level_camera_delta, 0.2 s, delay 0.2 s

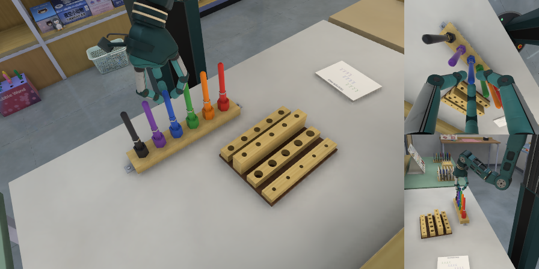R -125 376 441, 1 100 1, 62 -1 79, 21, tips 0 -19 152, 16 9 152, -16 9 153. Camera 546, -9 77 64, 99 11 0

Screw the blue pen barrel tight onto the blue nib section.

R500499499498463500490t500504499i496497498m505497498
